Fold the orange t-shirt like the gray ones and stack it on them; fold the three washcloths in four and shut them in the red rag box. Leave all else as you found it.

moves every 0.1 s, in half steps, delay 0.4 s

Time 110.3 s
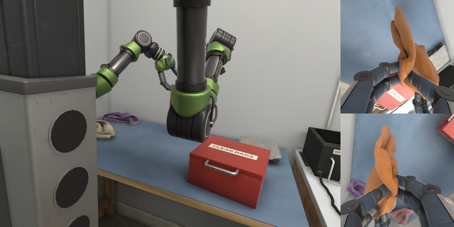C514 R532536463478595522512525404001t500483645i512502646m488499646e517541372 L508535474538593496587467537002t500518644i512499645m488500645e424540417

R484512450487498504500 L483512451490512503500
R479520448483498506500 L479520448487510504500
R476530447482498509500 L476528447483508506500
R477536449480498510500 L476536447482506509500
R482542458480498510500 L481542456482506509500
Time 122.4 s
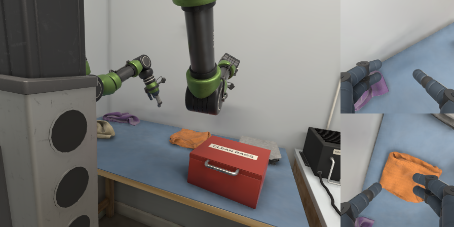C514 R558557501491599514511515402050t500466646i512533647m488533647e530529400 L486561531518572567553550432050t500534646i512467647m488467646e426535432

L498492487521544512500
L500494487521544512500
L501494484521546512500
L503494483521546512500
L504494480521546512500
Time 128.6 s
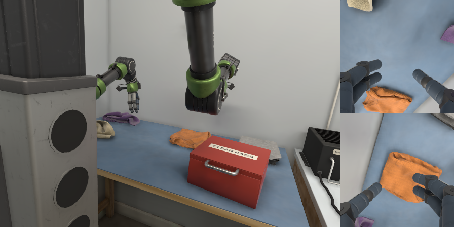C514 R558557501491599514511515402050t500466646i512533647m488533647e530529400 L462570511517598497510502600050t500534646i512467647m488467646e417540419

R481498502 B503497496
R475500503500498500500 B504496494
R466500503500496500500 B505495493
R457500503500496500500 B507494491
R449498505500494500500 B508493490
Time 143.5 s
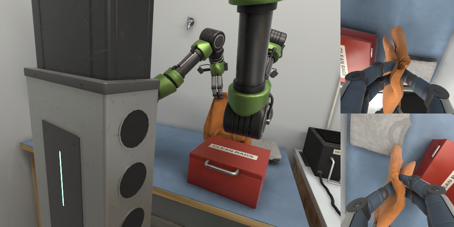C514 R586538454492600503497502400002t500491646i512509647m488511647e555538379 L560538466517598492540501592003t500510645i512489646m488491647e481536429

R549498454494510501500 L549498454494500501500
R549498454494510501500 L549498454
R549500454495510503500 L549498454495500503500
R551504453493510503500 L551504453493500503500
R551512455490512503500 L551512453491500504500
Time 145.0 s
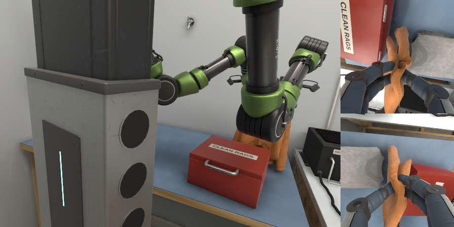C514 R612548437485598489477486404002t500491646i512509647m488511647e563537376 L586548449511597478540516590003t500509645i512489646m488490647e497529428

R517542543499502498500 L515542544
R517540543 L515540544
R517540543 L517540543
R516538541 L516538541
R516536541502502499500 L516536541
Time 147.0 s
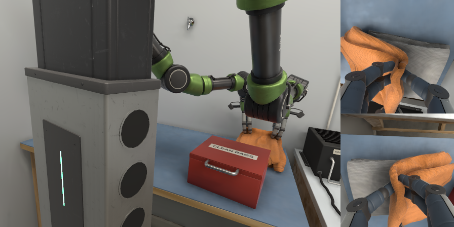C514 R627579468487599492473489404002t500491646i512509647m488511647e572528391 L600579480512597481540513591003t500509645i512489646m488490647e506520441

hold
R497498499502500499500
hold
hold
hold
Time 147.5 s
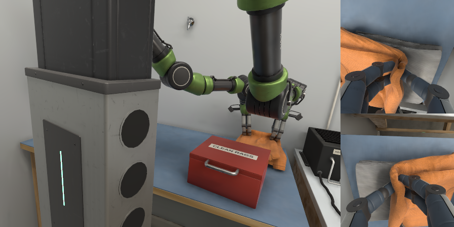C514 R628582472488599493473490404002t500491646i512509647m488511647e573527393 L601582484513598483541511591003t500509645i512489646m488491647e508518442

hold
L496498502
R496498502
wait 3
R500498504502500499500 L498498505504500498500
R502498508505500497500 L501498511505500497500
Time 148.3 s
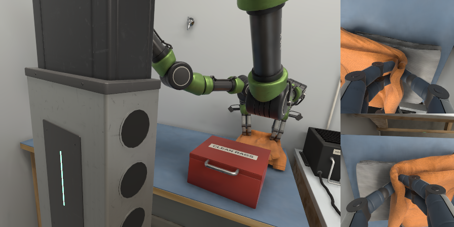C514 R628582472488599494473491404002t500491646i512509647m488511647e573527393 L601582484513598483541511591003t500509645i512489646m488490647e508518443

R503500514507500497500 L503500514509500496500
R504500518511500495500 L502500519511500495500
R506500522511500495500 L503502521511500495500
R506500522513500494500 L504502522513500494500
R506500522513500494500 L505500524513500494500
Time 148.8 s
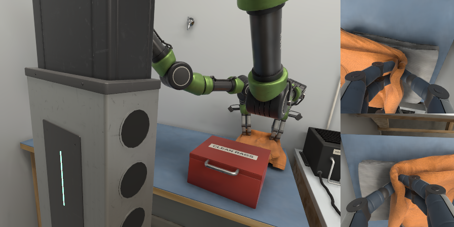C514 R628583474489599496473493404002t500491646i512509647m488511647e573527393 L602583486514598485541508591003t500509645i512489646m488491647e508518443

R504502522513502494500 L506500522513500494500
R503502521511502495500 L505500520511500495500
R503500516509500496500 L504500518509500496500
R503498510507500497500
R501498506
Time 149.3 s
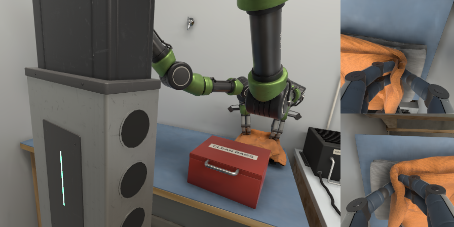C514 R630583478492600504473502404002t500491646i512509647m488511647e573527393 L603583490517598493541499591003t500509645i512489646m488491646e507518443

hold
hold
hold
hold
Rt500523487i500481491m500484492 L496498500502500499500t500478488i500516493m500517492
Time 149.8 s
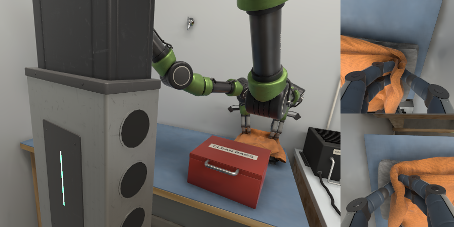C514 R631583481494599508472506404002t500491646i512509647m488511646e573527393 L604584493519598497541495591003t500509645i512489646m488491646e508517443

R497496499504500498500t500507495i500495496m500496497 L496496500504500498500t500493495i500504498m500504497
Rt500489499i500511499m500510500 L497496499505500497500t500511499i500490500m500489500
R497496499505500497500t500482500i500517500m500514501 L497494499507498497500t500517500i500485501m500484500
R497494499507500497500t500480501i500519500m500516501 L497496499507498497500t500519501i500484501m500483501
R497494499507500497500t500488500i500512500m500509500 L496496500507500497500t500512501i500491501m500489501
R497496499507500497500t500496500i500504500 L496496500505500497500t500504500m500496500
R498496501505500497500 L496494500505500497500t500499500
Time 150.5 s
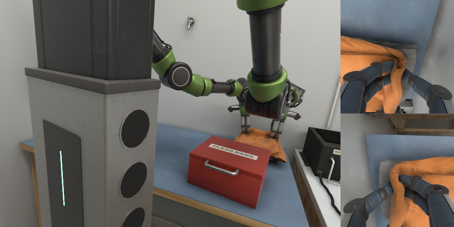C514 R631583481495599510473508404017t500483645i512516646m488518646e573527392 L604583493520598499541493591018t500517645i512482646m488483646e507518442

R502490504509500496500m500499500 L499488507509500496500
R505482511513500494500t500504499i500497499m500497499 L503480514514500493500
R506476513518500491500t500501500i500499500m500500501 L502472517518500491500
R506470513520500490500 L500466513518500491500i500501500
R503464505514496493500m500501501 L493460508514500493500
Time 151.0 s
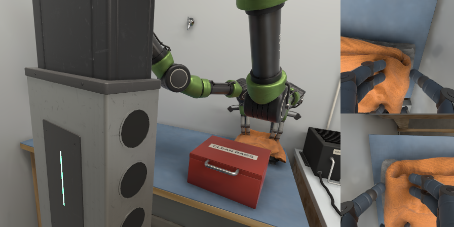C514 R631582481497599515473514405037t500472645i512527647m488526646e571529390 L604582493522598504540488591037t500527645i512473647m488474647e505520441

R502458499509494496500 L488452503
R500452496503490496500 L482448500
R498448492501488497500 L479446497500500500500
R495446489496486497500 L474444497496498502500
R494444487494484496500 L470446497494496505500
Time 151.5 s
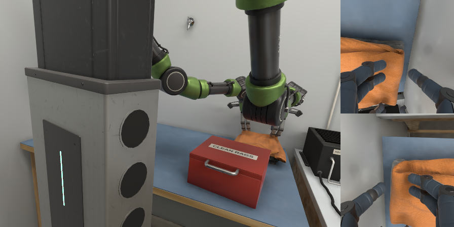C514 R633577483502597525475525406036t500473645i512526647m488526647e570530388 L604576496527595514539476589036t500527645i512474647m488474647e502523439

R493444486488480495500 L467446496490494507500
R491446482487478495500 L463448493490494507500
R488450479487478495500 L461450492490494507500
R487452477487480495500 L458452491490494507500
R486454476487480495500 L455456491490494507500
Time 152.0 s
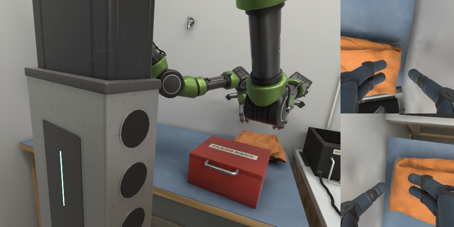C514 R633566481502597523485523404036t500473645i512526647m488526647e571530388 L599565496525596512538479590036t500527645i512474647m488474647e500525439

R486454476487482495500 L455460489490494507500
R486458476489482496500 L457464490492494506500
R486464476489484496500 L459468489492496506500
R489468477492484497500 L462472490494496505500
R490474478492488497500 L464478491495496504500
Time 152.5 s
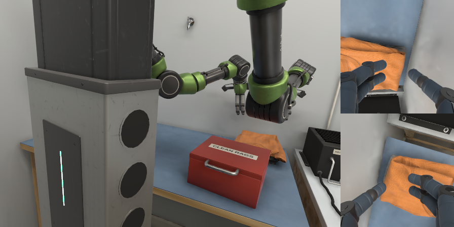C514 R631557477502599514500514401036t500473645i512526647m488526647e573528390 L591556494520598506535487593036t500527645i512474647m488474647e498526439

R492480484495492498500 L475484494
L485490496
L492496497498500501500
hold
hold
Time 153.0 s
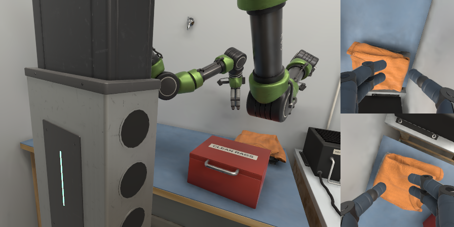C514 R629551472503600509510508401036t500473645i512526647m488526647e573528390 L584551492517599503532492594036t500527645i512474647m488474647e496527439

hold
R495504489501492502500t500496500i500504500m500504499 L492504493t500504500i500496500m500496500
R491510478502484504500t500487500i500513500m500512499 L486512485497500499500t500512500i500488500m500488500
R490516465504478505500t500480500i500521500m500520500 L480522477
R488518461505474506500t500475500i500526500m500526500 L477526471496500497500
R488522457505470506500t500478500i500522500m500522500 L475530468496500497500
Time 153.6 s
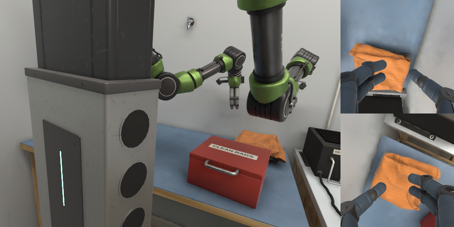C514 R629551472503600508510508401036t500473645i512526647m488526647e574528390 L584551492516599502532493594036t500527645i512474647m488474647e495528439

R487524455506466508500t500486500 L474534466496502497500
R486530453506464508500 L476536465495502498500
R486532453506462508500 L476542465495502498500
R487536455507460510500 L475544468495500498500
R488538457507458510500 L475546468494500496500
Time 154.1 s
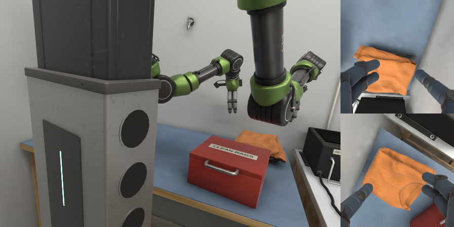C514 R627554465498599511526511404092t500445646i512554647m488554647e573530385 L580556487517599500532494594059t500538645i512463647m488462646e490531435

R489540459507458510500 L476550469
R489542463507456510500 L480550472494502496500
R489546468507456510500 L481552476494502496500
R491546473507456510500 L483554479494502496500
R493548477507456510500 L486554485494500496500
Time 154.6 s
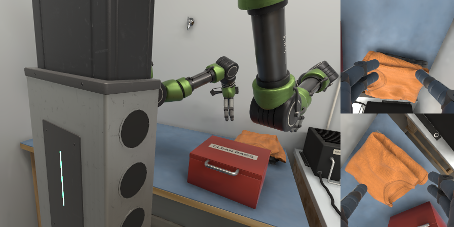C514 R625562456489598514550518415100t500441646i512558647m488557647e574531381 L576564480519598497533497594059t500539645i512463647m488462646e483535431

R494546483507456510500 L489554487
R495546489506462508500 L491552491495500498500
R495546494505470506500 L495552494
R496544497 L496550497
R496544500 L496548497499500498500
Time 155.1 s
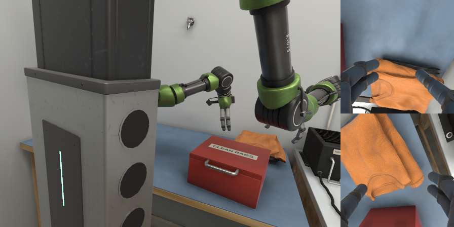C514 R623571451478596514572526436100t500441646i512558647m488557647e579529381 L573575476521598492534500594059t500539645i512463647m488462646e477538429

R496542500 L497546499
R494540501500498500500 L499544498
R494538501 L499538498
R494534501 L499534498
R496522500 L499522498
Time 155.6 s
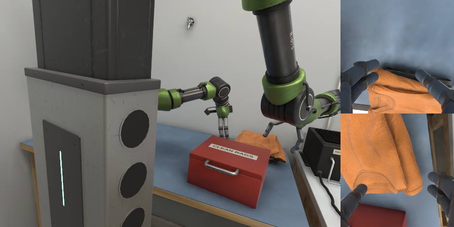C514 R622581450472595513580530449100t500441646i512558647m488557647e582527383 L573586475521597491534502594059t500539645i512463647m488462646e475538428

hold
hold
hold
hold
R494498501 L502498499
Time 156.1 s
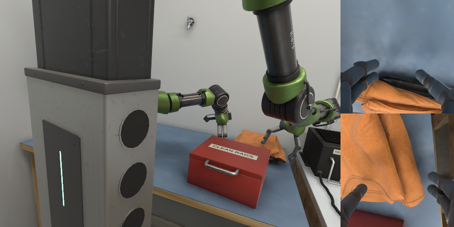C514 R622588450472595512581531449100t500441646i512558647m488557647e582526384 L573593475522597490534502594059t500539645i512463647m488462646e475538428

R490498503 L505498497
R487498504 L509498496
R483496506 L512496492
R481496507 L512496492
R481494507 L514494491
R481490507 L514492491
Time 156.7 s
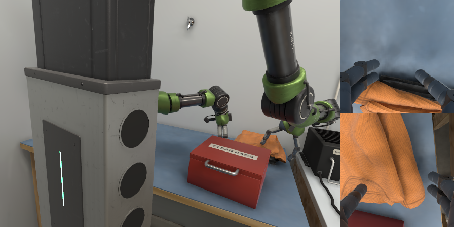C514 R621588450472595512581531449100t500441646i512558647m488557647e582527384 L574593474522597491534502594059t500539645i512463647m488462646e476538428

R481488507 L516490492
R480486505 L516486492
R482484504 L514484493
R483482506 L512484492
R481482507 L512484492
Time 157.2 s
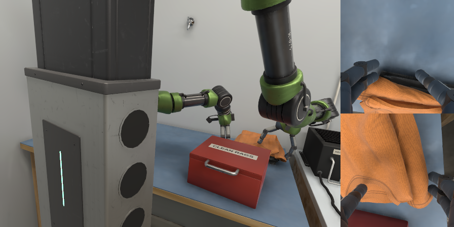C514 R618587452472595512581530449100t500441646i512558647m488558647e579528384 L577592473522597491534501594059t500539645i512463647m488462646e478537429

R481482507 L512484492
R483484506 L513484494
R485486505 L513484494
R487488504 L511486495
R487488504 L508488494
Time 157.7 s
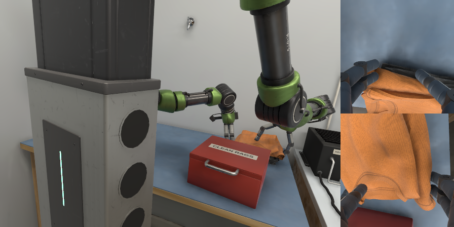C514 R615584453472595512581530449100t500441646i512558647m488558647e577529383 L580590472522597491534502594059t500539645i512463647m488462646e481537429

R488490503 L505490496
R490492503 L503492496
hold
R496496500
hold
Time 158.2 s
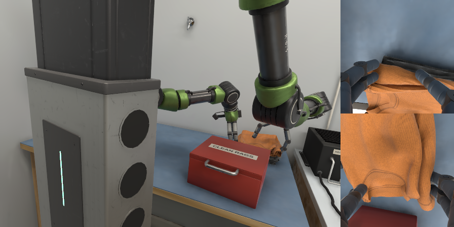C514 R613582454472595512581530449100t500441646i512558647m488558647e575530383 L582587470522597491534502594059t500539645i512463647m488462646e483536429

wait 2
R506500495 L494490501
R514504491 L490482503
R524504486 L487476504
R529500486 L483472506
R534492483 L483468506
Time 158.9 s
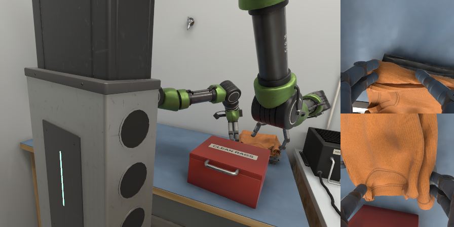C514 R612581454472595512581531449100t500441646i512558647m488558647e575530383 L583587470522597491534502594059t500539645i512463647m488462646e483536429

R534482483 L484464508
R525472488501504497500 L486460507
R512462492500508496500 L486458509
R499454498501510493500 L485456510
R493444503500512491500 L482454509
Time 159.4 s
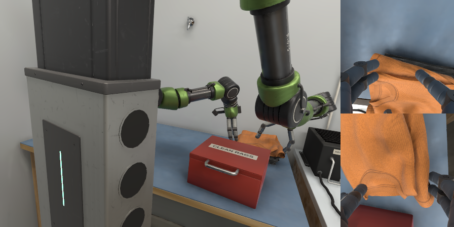C514 R617582452472595512580531449100t500441646i512558647m488558647e579528383 L581582471522597491534501594059t500539645i512463647m488462646e482536429

R491438509502512490500 L482452509502500504500
R490438512502514490500 L481452507
R491442513499518489500 L483450506503502505500
R492446515499524489500 L483452506503500507500
R494450521497530488500 L483452506503500507500
